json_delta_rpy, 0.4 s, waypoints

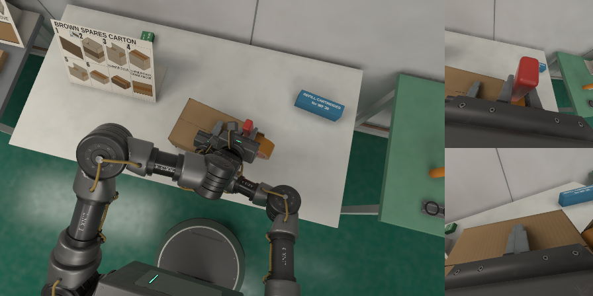R 657 47 207, 92 -13 -36, -14 -99 0, 0. L 605 -65 416, 76 -22 -61, -17 -98 13, 22. Base. Camera 346 -52 1271, 21 6 -98, 27 -96 0

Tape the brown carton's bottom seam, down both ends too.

{"right": {"position": {"x": -3.1, "y": -0.2, "z": -2.2}, "rotation": {"roll": -0.4, "pitch": -0.2, "yaw": 0.3}}, "left": {"position": {"x": 10.4, "y": 53.5, "z": 12.7}, "rotation": {"roll": -6.6, "pitch": 0.9, "yaw": 0.1}, "grip": 0.00}, "base": {"forward": -0.2, "left": 0.0, "turn_left": 0.0}}
